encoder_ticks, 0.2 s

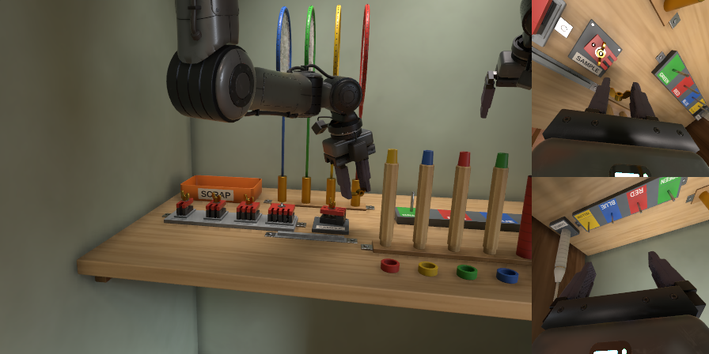R joints -2 19 0 123 -70 -79 88, 461 -256 268, 57 -8 -82, 16 99 2, 94. L joints 2 3 -20 91 -44 -74 -85, 426 47 98, 18 -20 -96, 49 -83 27, 37. Torso joints 534. Base. Camera -450 80 318, 96 18 -22, 19 -98 1
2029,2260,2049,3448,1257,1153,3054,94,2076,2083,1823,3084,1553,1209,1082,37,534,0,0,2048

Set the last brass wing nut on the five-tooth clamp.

2029,2259,2050,3449,1255,1152,3054,94,1993,2241,1775,3171,1708,1489,954,1,534,0,0,2048
